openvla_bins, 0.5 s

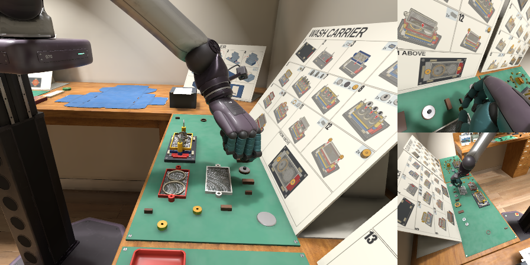R 87 61 491, -2 92 39, 63 32 -71, 0, tips 17 36 106, 19 55 108, 6 44 68, -10 41 61, -21 40 55. Base. Camera 1186, 3 -92 -39

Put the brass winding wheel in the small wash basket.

88 103 156 131 25 83 1 129 130 127 129 126 127 128 128 125 127 129 126 128 129 126 128 128 128
